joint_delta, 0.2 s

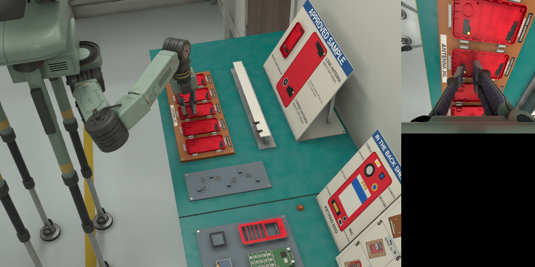R joints 84 100 -72 136 -74 93 -42, 549 -78 40, 8 -1 -100, 99 11 8, 19. Torso joints 549. Base. Camera 423 -1399 1203, 9 71 -70, 98 -17 -5

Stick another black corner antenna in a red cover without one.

R510484500510481483488500
